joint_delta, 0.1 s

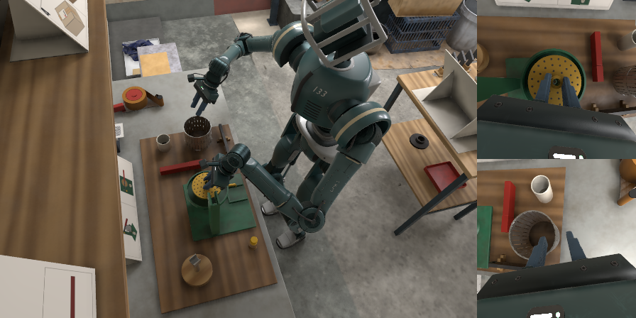R joints 20 55 -24 129 -136 86 39, 439 -266 998, 51 6 -86, 11 -99 0, 38. L joints 48 26 -48 107 -140 91 31, 521 86 1009, 46 -20 -87, -40 -92 0, 22. Torso joints 473. Base. Camera 691 644 2050, -25 -49 -83, -92 39 5

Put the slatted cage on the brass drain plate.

R494477471469459474491500 L476497502497480486493479 B500500500
